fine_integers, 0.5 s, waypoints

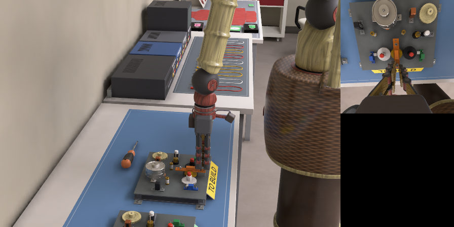R 336 343 72, 0 0 -100, 19 -98 0, 8. Base. Camera -23 1661 847, 31 -86 -41, -94 -34 0
33618,34292,7210,31249,3005,-52,801,0,0,0

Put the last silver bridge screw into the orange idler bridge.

33594,34306,6742,31273,2986,-40,0,-10,40,2
